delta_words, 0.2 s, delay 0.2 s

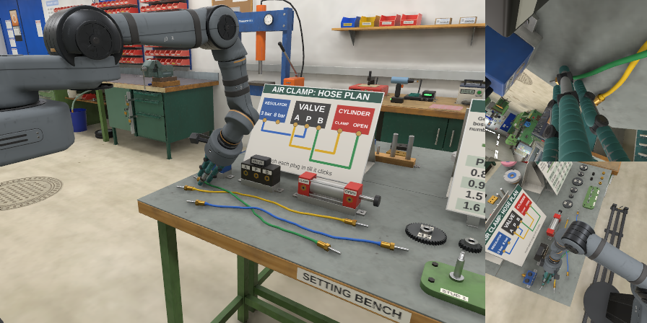R -128 412 994, -43 78 46, 53 63 -56, 26. Camera 1283, 0 34 94, 100 0 0

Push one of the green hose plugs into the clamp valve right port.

R down 3 tipaway 0 close 26
